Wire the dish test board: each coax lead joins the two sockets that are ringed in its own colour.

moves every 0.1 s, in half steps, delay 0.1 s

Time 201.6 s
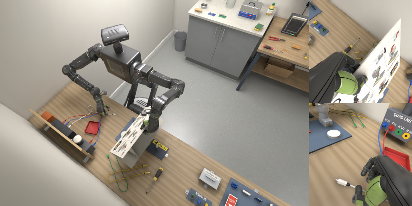C559 R384832433542591495489500401013t517527607i517567608m507543574r490540566l479539559e306768505 L473740355432571518469450581000t522454621i523441624m506448622r490457556l478458551e529733425

hold
hold
R500498502
R500498500
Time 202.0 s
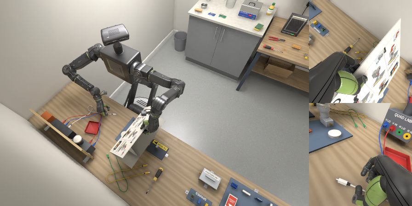C559 R383832433542591495489500401013t517527607i517567608m507543574r490540566l479539559e306768505 L473740356432571518469450581000t522454621i523441624m506448622r490457556l478458551e529733425

R502498500
hold
hold
hold
R518510502
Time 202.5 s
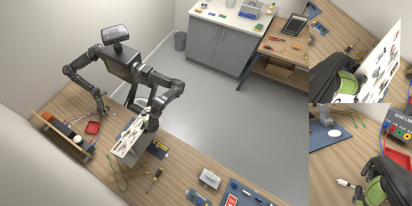C559 R384832433542591495489500401013t517527607i517567608m507543574r490540566l479539559e306769505 L473740356432571518469450581000t522454621i523441624m506448622r490457556l478458551e529733425

R534524502
R540534503
R532536500
R524534501e522528487
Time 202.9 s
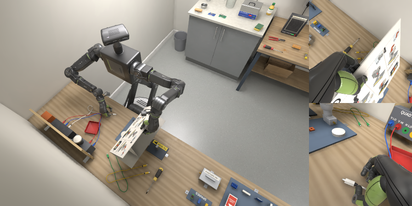C559 R389837433542591496489500401013t517527607i517567608m507543574r490540566l479539559e310774503 L473740356432571518469450581000t522454621i523441624m506448622r490457556l478458551e529733425

R514528502
R506516503
hold
hold
